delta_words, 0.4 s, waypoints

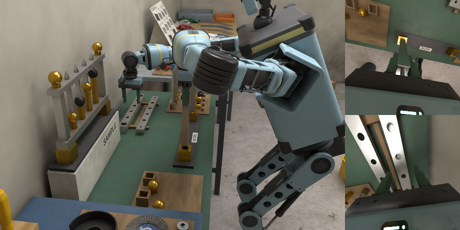R -199 645 1490, 0 100 1, -99 0 14, 58. L 49 467 1082, -1 100 0, 13 0 99, 25. Base. Camera 718, 0 44 90, 100 0 0

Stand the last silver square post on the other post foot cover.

R right 0 L right 2 down 10 close 25 B500500500
